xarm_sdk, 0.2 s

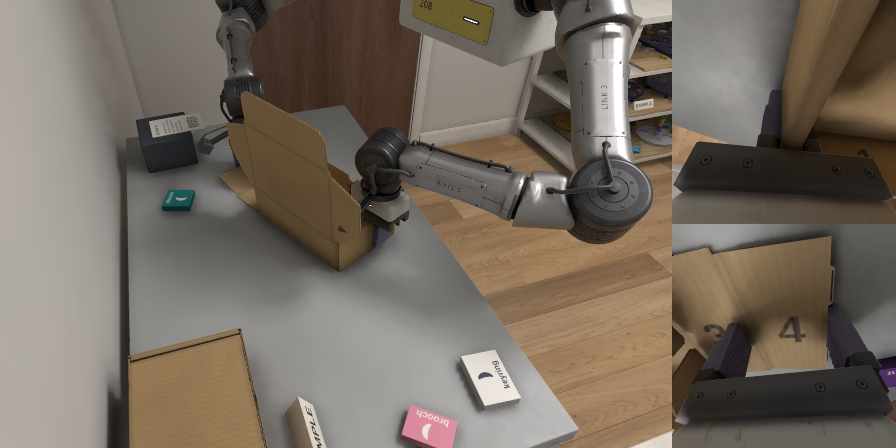R 489 -141 15, 0 4 -100, 13 -99 -4, 79. L 419 188 25, 0 1 -100, 13 -99 -1, 9. Base. Camera 883 670 633, -46 -60 -66, -80 60 1
right.set_servo_cartesian([489.1, -140.8, 15.0, -177.7, -0.1, 7.2])
right.set_gripper_position(716)
left.set_servo_cartesian([419.3, 187.7, 24.8, -179.6, 0.0, 7.6])
left.set_gripper_position(79)
base.move(0.0, 0.0, 0.0)

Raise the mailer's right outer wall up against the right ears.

right.set_servo_cartesian([487.1, -131.9, 22.0, -177.1, -0.1, 7.4])
right.set_gripper_position(702)
left.set_servo_cartesian([419.2, 184.7, 23.8, -180.0, 0.0, 7.4])
left.set_gripper_position(39)
base.move(0.0, 0.1, 0.0)
